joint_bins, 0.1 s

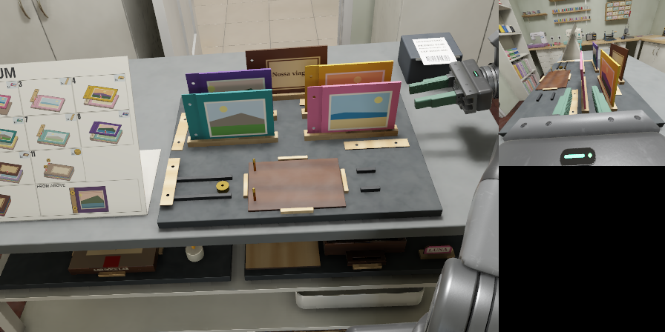R joints 27 62 61 67 105 52, 588 -79 998, 3 98 -17, 100 -3 0, 38. Torso joints 497. Base. Camera -198 222 1586, 72 4 -69, -2 -100 -8

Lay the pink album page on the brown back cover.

127 128 129 128 127 127 88 128 128 128 128
